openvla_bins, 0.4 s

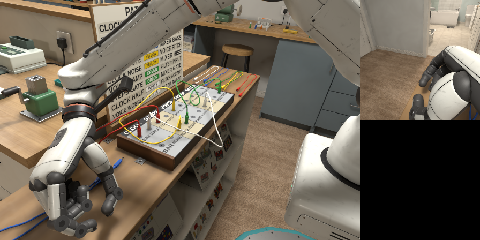R -136 180 418, 43 90 10, -42 30 -86, 8, tips 24 45 155, 25 88 157, 9 62 105, -14 57 94, -30 56 85. Base. Camera 421, 6 -86 -51

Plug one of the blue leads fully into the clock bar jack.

124 119 144 131 69 120 15 128 128 128 128 128 128 128 128 128 128 128 128 128 128 128 128 128 128
